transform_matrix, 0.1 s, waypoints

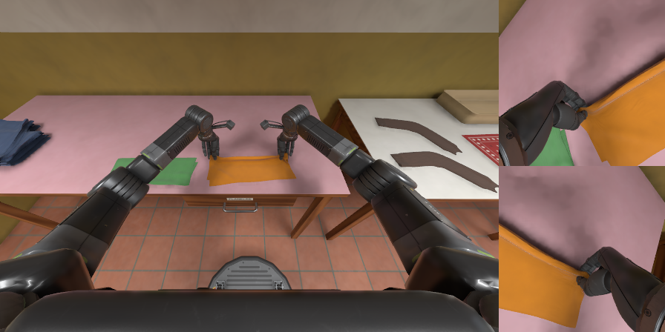R 555 -141 845, -41 -1 -91, 91 -1 -41, 0, tips 15 46 121, 18 57 126, 4 55 124, -13 52 122, -28 53 109. L 556 152 844, -41 0 -91, -91 0 41, 0, tips 14 -45 122, 21 -57 127, 4 -54 126, -12 -50 122, -28 -51 110. Base. Head 0 52. Camera 78 0 1411, 60 0 -80, 0 -100 0
right matrix: 0.003 0.911 -0.411 0.555 1.000 -0.006 -0.005 -0.141 -0.007 -0.411 -0.911 0.845; gripper: 0.000; thumb: 0.015 0.046 0.121; index: 0.018 0.057 0.126; middle: 0.004 0.055 0.124; ring: -0.013 0.052 0.122; little: -0.028 0.053 0.109
left matrix: -0.001 -0.914 -0.406 0.556 -1.000 0.001 -0.001 0.152 0.001 0.406 -0.914 0.844; gripper: 0.000; thumb: 0.014 -0.045 0.122; index: 0.021 -0.057 0.127; middle: 0.004 -0.054 0.126; ring: -0.012 -0.050 0.122; little: -0.028 -0.051 0.110
base: 0.000 0.000 0.000
head: 0.000 0.901

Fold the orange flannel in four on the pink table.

right matrix: 0.003 0.922 -0.388 0.559 1.000 -0.006 -0.005 -0.141 -0.007 -0.388 -0.922 0.847; gripper: 0.021; thumb: 0.015 0.027 0.124; index: 0.021 0.067 0.126; middle: 0.004 0.067 0.125; ring: -0.013 0.068 0.122; little: -0.027 0.065 0.109
left matrix: -0.001 -0.924 -0.382 0.560 -1.000 0.001 -0.001 0.152 0.001 0.382 -0.924 0.846; gripper: 0.021; thumb: 0.015 -0.027 0.124; index: 0.021 -0.068 0.126; middle: 0.004 -0.066 0.125; ring: -0.012 -0.064 0.122; little: -0.028 -0.070 0.110
head: 0.002 0.900
